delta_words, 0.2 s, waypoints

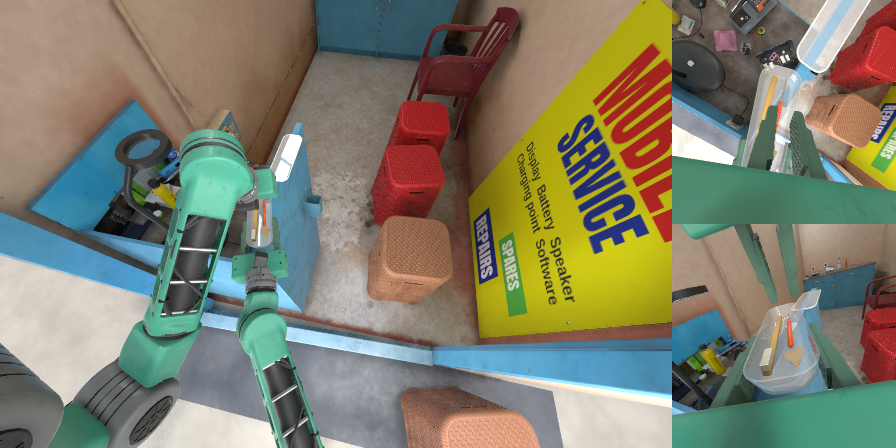R -183 502 275, -15 0 99, 99 0 15, 58. L -181 465 327, -6 90 44, 99 0 14, 18. Base. Camera 756, 0 88 47, 100 0 0

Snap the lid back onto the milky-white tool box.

R right 0 close 12 L right 9 up 12 away 47 tipaway 2 cw 4 open 40 B500500500
